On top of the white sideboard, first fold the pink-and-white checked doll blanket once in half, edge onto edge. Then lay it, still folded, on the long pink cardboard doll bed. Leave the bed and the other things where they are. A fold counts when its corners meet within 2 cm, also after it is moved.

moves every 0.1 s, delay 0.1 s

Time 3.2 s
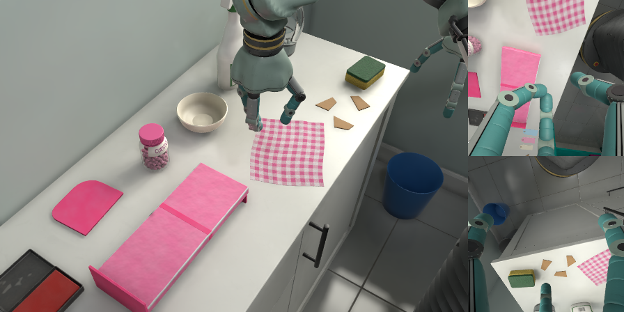C547 R605657437500600500402500480142t500418647i571541647m429541647e675604438 L507642394500600500599500516024t500545646i507497646m493496646e575582410

L519519543499538500500e522508508
L522523549499544500500e523510509
L523525552499547500500e521507506
L523525552499548500500e518506505
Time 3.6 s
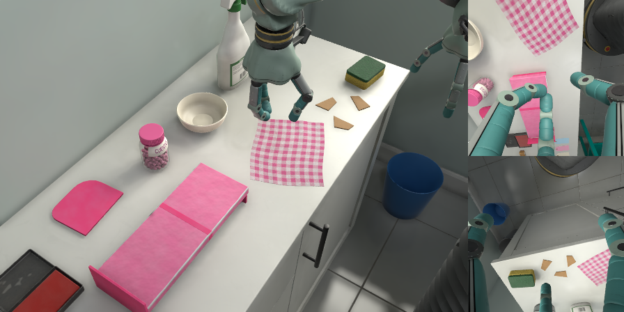C547 R605657437500600500402500480142t500418647i571541647m429541647e675604438 L512648408500600498597500475024t500545646i507497646m493496646e581582411

L523525552499548499500e515509506
L523525552499547499500e512512507
L523527553499547499500e507515508
L523529553499547499500e504513506
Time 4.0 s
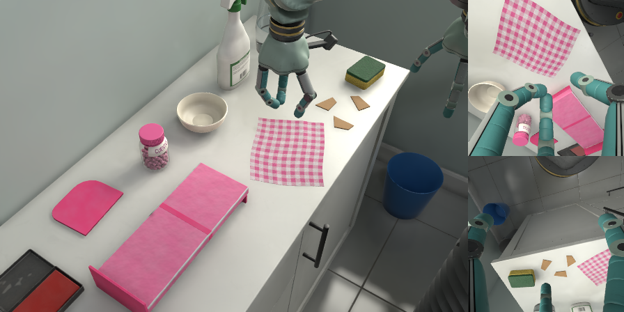C547 R605657437500600500402500480142t500418647i571541647m429541647e675603438 L519657425500600497571498429024t500545646i507497646m493496646e587584413

L523531552499547498500e498512505
L523533552500547498500e492511504
L523537550500546498500e487514505
L520544545500541499500e484520507
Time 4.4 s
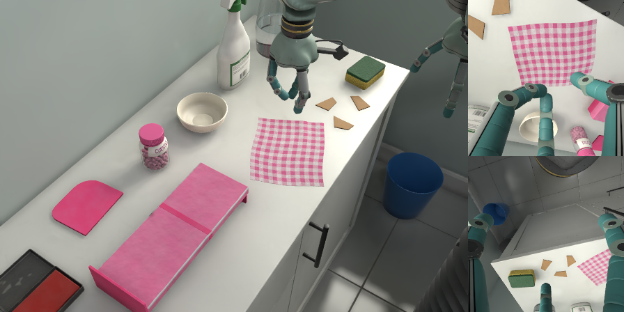C547 R605657437500600500402500480142t500418647i571541647m429541647e675603438 L527669444500600495519495402024t500545646i507497646m493496646e586588415

L517551537500534499500e488535512
L511552524500522499500
L507549513
L504540504
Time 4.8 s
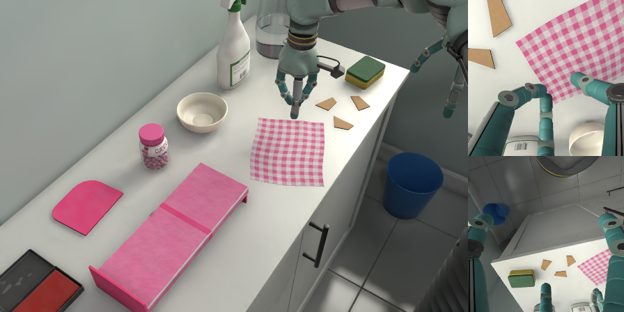C547 R605657437500600500402500480142t500418647i571541647m429541647e675604438 L530686454499600494489494401024t500545646i507497646m493496646e584599418

L502530500
L501518499e500519504
L501508499
hold
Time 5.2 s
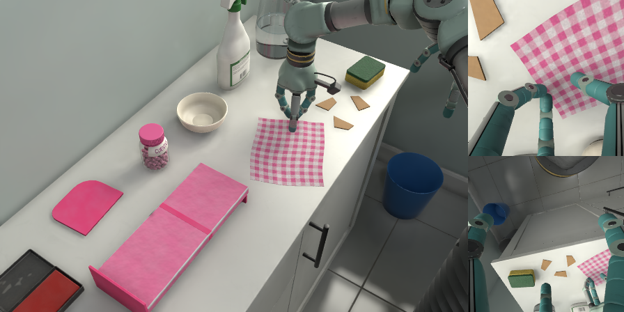C547 R605657437500600500402500480142t500418647i571541647m429541647e675603438 L531694454500600495488495401024t500545646i507497646m493496646e583604420

hold
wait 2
L500502499
L499507499
L498511499
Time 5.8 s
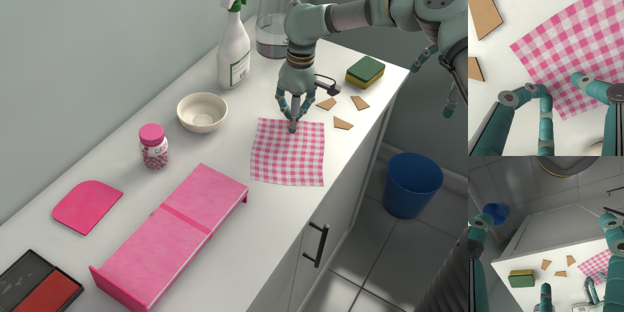C547 R605657437500600500402500480142t500418647i571541647m429541647e675603438 L531695454499600495488495401024t500545646i507497646m493496646e583606420

L498513499
L498511499
L500509498m501500500
L500506497i499498501
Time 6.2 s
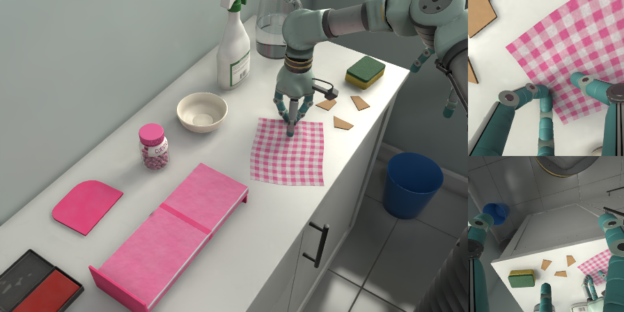C547 R606657437500600500402500480142t500418647i571541647m429541647e675603438 L530697455499600495488495401022t500545646i506498645m494497644e582607420

L500505497i499496502
L500504497499500500500i499494503
Li498492503
Li498490504
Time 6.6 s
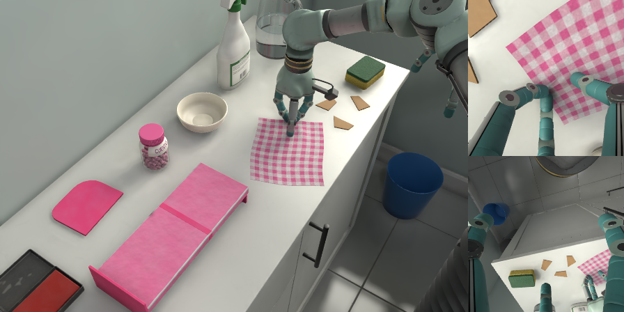C547 R606657437500600500402500480142t500418647i571541647m429541647e675604438 L530697455499600495488495401022t500545646i505498645m494498645e582608420

L500505498i499490503
Li500496501
Li501499500
Lt500487501i501499500
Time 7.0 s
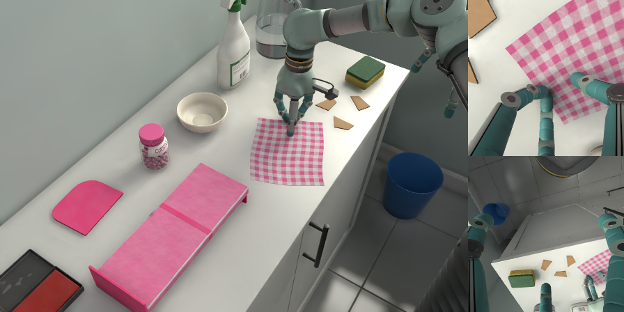C547 R606657437500600500402500480142t500418647i571541647m429541647e675604438 L530697454499600495488495401023t500545646i505497646m492497646e582608420

Li500499500
Lt500489500
Li500496501
Li500498501
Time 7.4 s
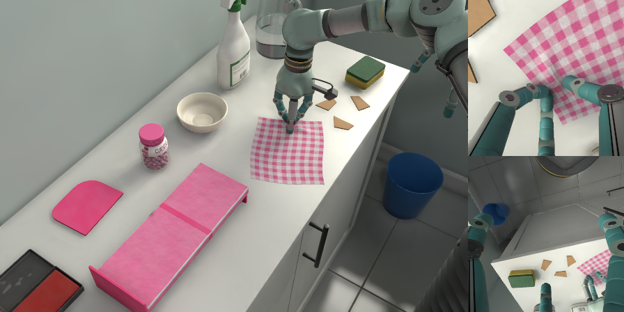C547 R606657437500600500402500480142t500418647i571541647m429541647e675604438 L530697455499600495488495401014t500533647i505498645m494498645e582608420

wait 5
Lt500486501
hold
Lt500485500i500499501
Lt500488499
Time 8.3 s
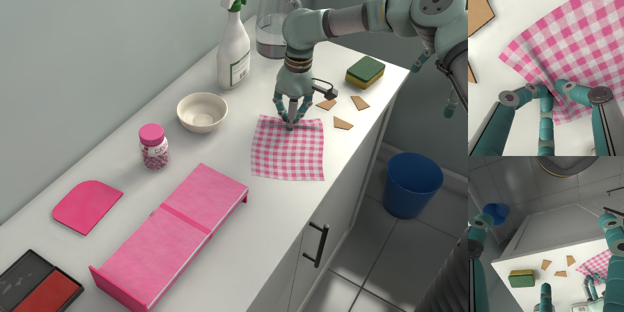C547 R606657437500600500402500480142t500418647i571541647m429541647e675604438 L529697454499600494488494401006t500519647i506498645m493497645e582608420

Lt500494499
Lt500498500
Lt500501500
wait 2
Lt500488497i496501497m505502497
hold
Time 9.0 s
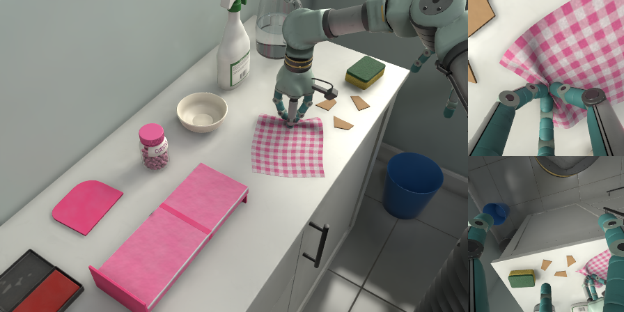C547 R606657437500600500402500480142t500418647i571541647m429541647e675604438 L530697455499600495488494401003t500515646i506498645m493497645e582608420

hold
Lt500487496
Lt500485494
Lt500480492
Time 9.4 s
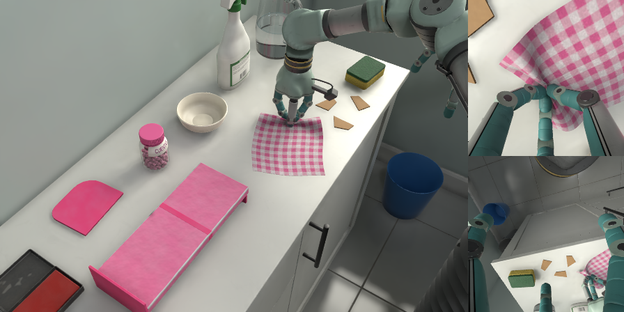C547 R606657437500600500402500480142t500418647i571541647m429541647e675604438 L529697454498600494488494401000t500508646i506494645m494495645e582608420

Lt500479489
Lt500486492
Lt500491494
Lt500495496
Lt500496497
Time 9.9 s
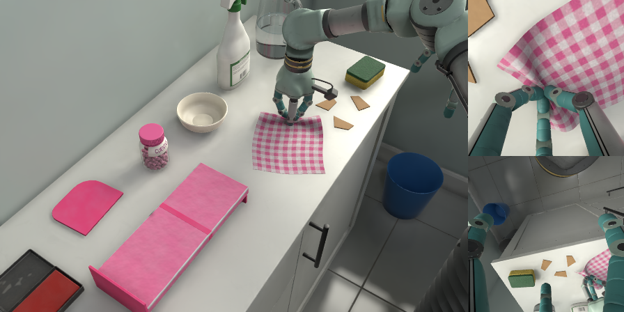C547 R606657437500600500402500480142t500418647i571541647m429541647e675604438 L529697454498600495488494401001t500506646i506492645m494493645e582608420

hold
Lt500496498
hold
L501497498501500499500
L501494496503500499500t500493497
L501486493507500498500t500494497
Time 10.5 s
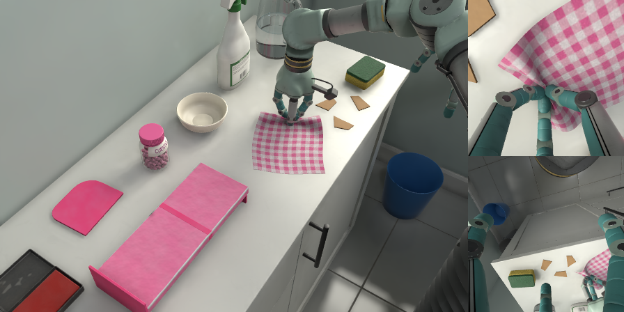C547 R606657437500600500402500480142t500418647i571541647m429541647e675604438 L530697455499600495488495401001t500508646i506493645m494494645e582608420

L501474488511500498500t500494497
R502498498 L501466481514500498500t500495497
L500466473516500498500e502457487
L498472468515500498500e500464487
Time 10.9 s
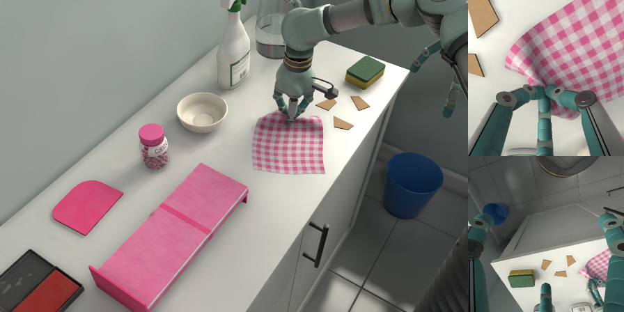C547 R605657437500600500402500480142t500418647i571541647m429541647e675603438 L529691452501600505488505401000t500508646i506494645m494494645e584598418

L496479466514500498500e498473489
L496486471511500498500e497484493
L498492481507500499500e498492496
hold
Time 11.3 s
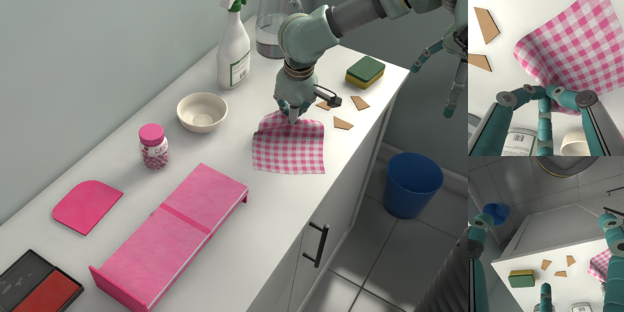C547 R605657437500600500402500481142t500418647i571541647m429541647e675603438 L528683442503598522488522403000t500508646i506494645m494495645e583587414

hold
hold
L501498499
hold
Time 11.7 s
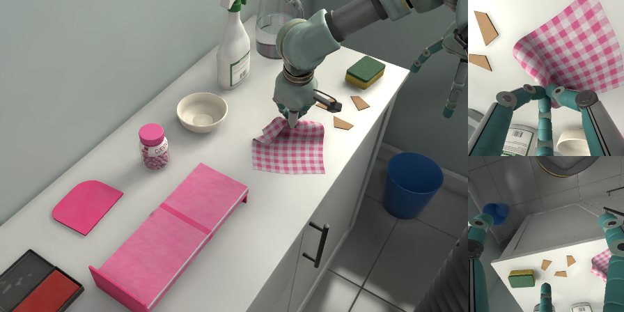C547 R605657437500600500402500480142t500418647i571541647m429541647e675604438 L528683441504597524488524404000t500508646i506494645m494495645e583586413

hold
hold
hold
hold
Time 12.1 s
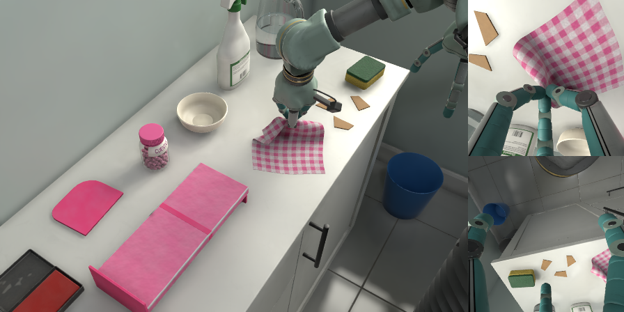C547 R605657437500600500402500480142t500418647i571541647m429541647e675604438 L528683441504597523488524404000t500508646i506494645m494495645e583586413

hold
L500496488502500500500
L499493475505499500500
L497493463506499500500
L497495456506499500500e486486491
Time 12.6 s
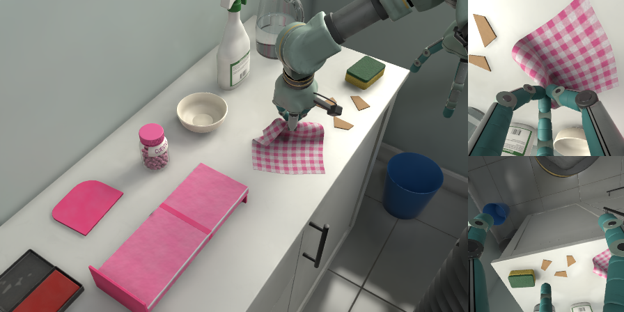C547 R605657437500600500402500480142t500418647i571541647m429541647e675604438 L528682437504596526489526404000t500508646i506494645m494495645e583584412

L496500454e486493495
L496505454e484499497
L496513457501500500500
L497520460
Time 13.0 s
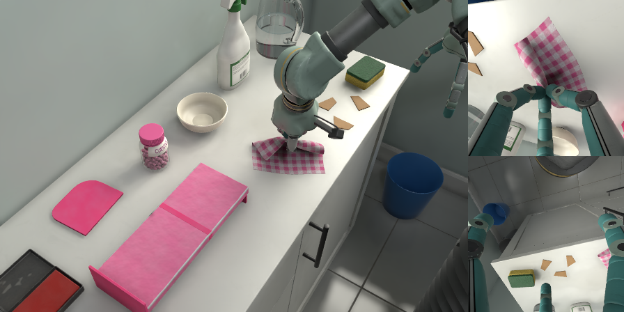C547 R605657437500600500402500480142t500418647i571541647m429541647e675603438 L526683423503595530489531405000t500508646i506494645m494495645e578580410

L498523467
L498523474
L499519482
L500514487
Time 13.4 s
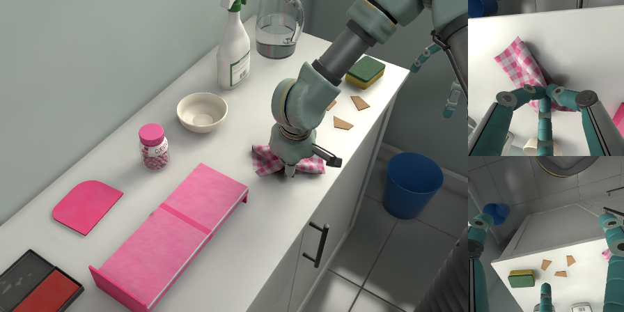C547 R605657437500600500402500480142t500418647i571541647m429541647e675604438 L525690413504595531489531406000t500508646i506494645m494495645e570583409

L501508492
hold
hold
L501499499
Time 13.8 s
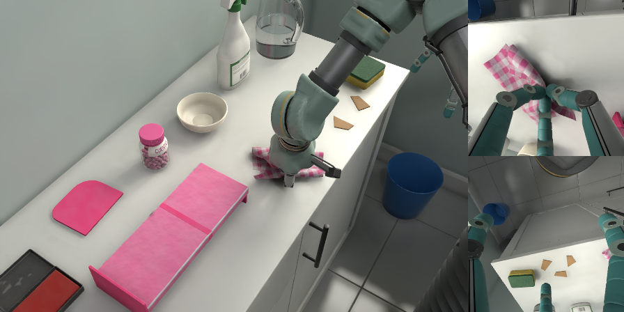C547 R605657437500600500402500480142t500418647i571541647m429541647e676603438 L525693410504595531489531405000t500508646i506494645m494495645e567586410

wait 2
Lt500511498i500503500m500502500
Lt500512499
Lt500513500
Lt500519502
Lt500520502
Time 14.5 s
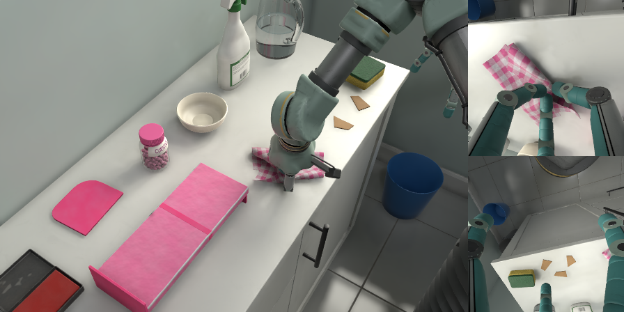C547 R605657437500600500402500480142t500418647i571541647m429541647e675603438 L525693410504595531489531405008t500521645i507497646m493497645e567586410

Lt500520501
Lt500514500
hold
hold
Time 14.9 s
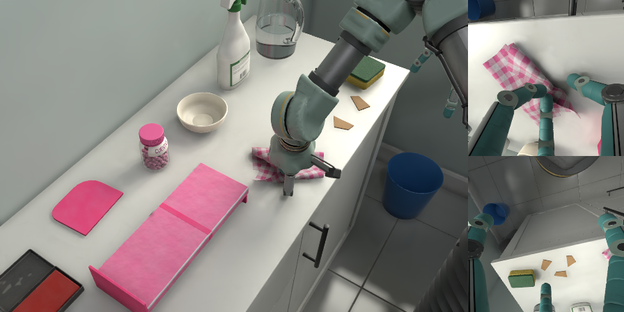C547 R605657437500600500402500480142t500418647i571541647m429541647e675603438 L525693410504595531489531405023t500542647i507497646m493497646e567586410

Lt500504499
Lt500504499
hold
hold
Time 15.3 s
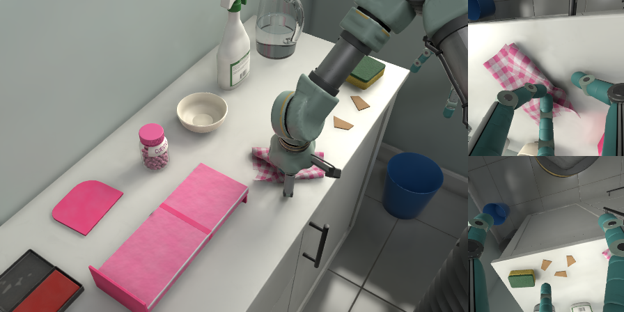C547 R605657437500600500402500480142t500418647i571541647m429541647e675603438 L525693410504595531489531405025t500547646i507497646m493497646e567586410

Lt500499501
L501492498500497499500t500497501
L501480496498491498500t500495502e508487496
L501470496496482495500t500497501
L503464497493472493500t500501500
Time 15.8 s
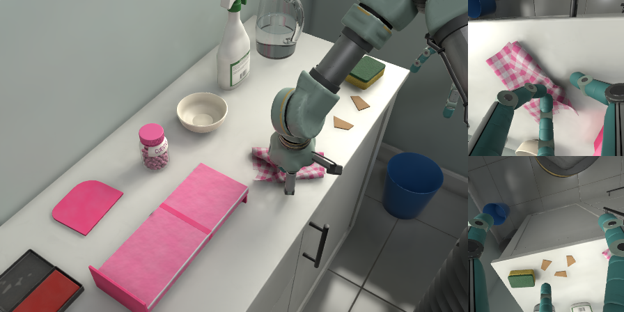C547 R605657437500600500402500480142t500418647i571541647m429541647e675603438 L525689410503596529497529404023t500543647i507497646m493497646e569582409

L505467500491464491500
L506474504490460490500
L507482506490458490500
L507488508490457491500e529517513
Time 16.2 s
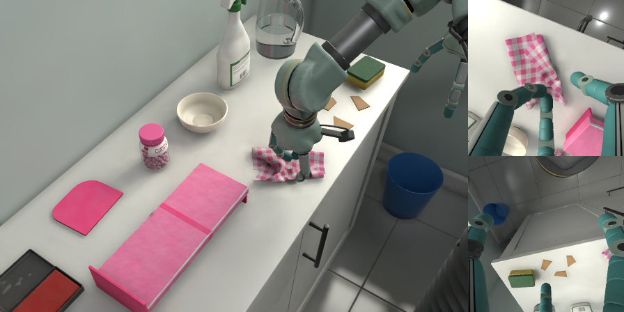C547 R606657437500600500402500480142t500418647i571541647m429541647e676603438 L526681410503598522533520408024t500545647i507497646m493497646e577580410

L508492509490456492500e528521513
L509494510490456493500e523517510
L509496510489455495500e520514508
L509496510489455496500e515506504
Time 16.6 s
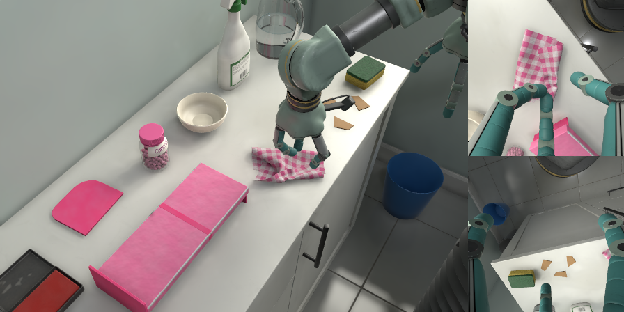C547 R605657437500600500402500480142t500418647i571541647m429541647e675604438 L528679413504599512574505432024t500545647i507497646m493497646e586585413

L508497509490458497500e510501501
L507497508492463498500e507502501
L506497507493470499500e504500500
L505497505495477499500e503502501
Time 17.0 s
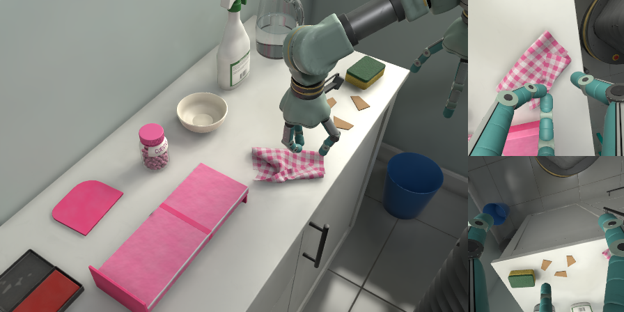C547 R605657437500600500402500480142t500418647i571541647m429541647e675603438 L530678416504600503596497471024t500545647i507497646m493497646e590586414

L504497503496484500500e502502501
hold
hold
hold
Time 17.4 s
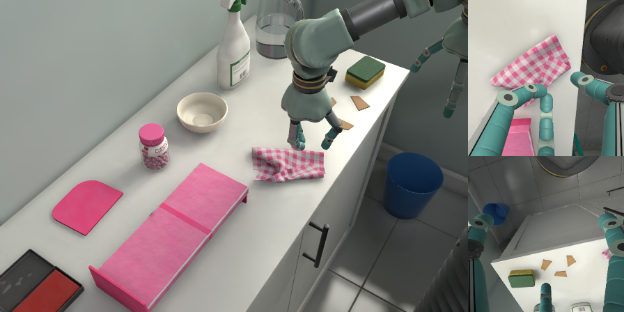C547 R605657437500600500402500480142t500418647i571541647m429541647e675603438 L531678417504600499599496488024t500545647i507497646m493497646e591586414

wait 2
Rt500501499i496498500m504498500
Rt500511503i481489506m519489506
Rt500512504i480489506m520489506
Rt500513503i480489504m520489504
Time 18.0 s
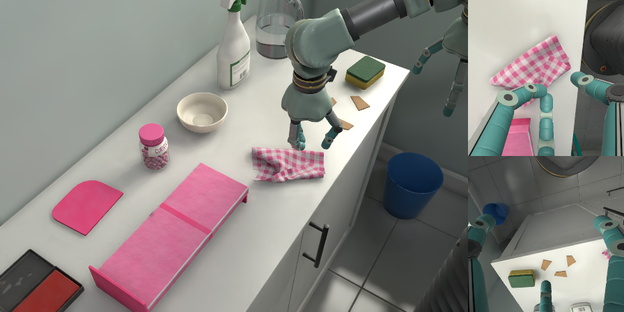C547 R605657437500600500402500480122t500426649i558534651m442534651e675603438 L531678417504600499599496489024t500545647i507497646m493497646e591586414

Rt500509501i480488502m520488502
Rt500506500i480488500m520488500
Rt500507500i480488499m520488499
Rt500509500i481489497m519489497
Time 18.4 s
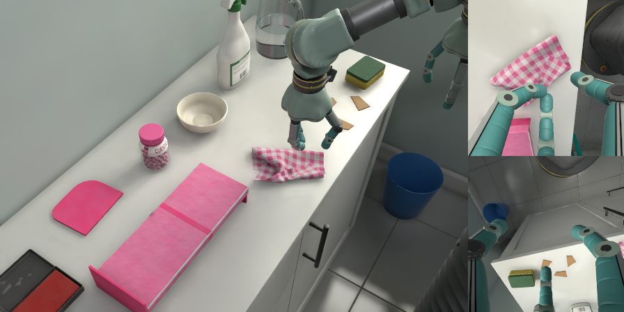C547 R605657437500600500402500480080t500436650i535520652m465520652e675603438 L531678417504600499599496489024t500545647i507497646m493497646e591586414

Rt500510499i483490497m517490497
Rt500511498i484491497m516491497
Rt500511497i486492497m514492497
Rt500509497i486492496m514492496
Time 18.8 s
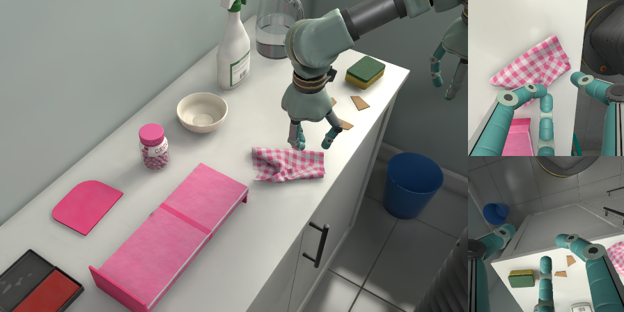C547 R605657437500600500402500480046t500448649i518510649m482510649e675603438 L531678417504600499599496489024t500545647i507497646m493497646e591586414

Ri489494496m511494496
hold
hold
hold
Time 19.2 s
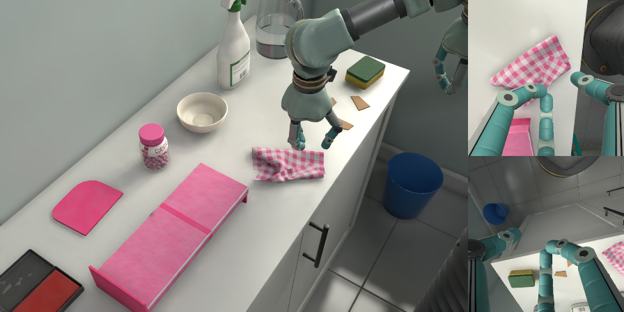C547 R605657437500600500402500480024t500455646i507504646m493504646e675603438 L531678417504600499599496489024t500545647i507497646m493497646e591586414

R502498498
R502497498
hold
R502498499
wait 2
R493504496500493503500 L498499499501507500500
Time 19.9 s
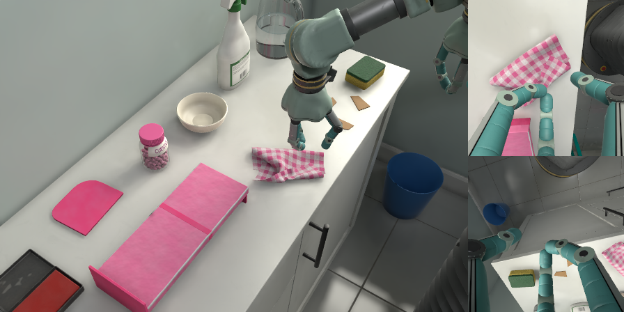C547 R606656437500600500402500480024t500455646i507504646m493504646e676603438 L531678417504600499599496489024t500545647i507497646m493497646e591586414

R483509492500484507500 L494499497501516500500
R470515487501474511500 L489499496501526500500
R462519484502467514500 L486499495500534501500e480491494
R456522481504463516500 L484499495500538501500e477489492
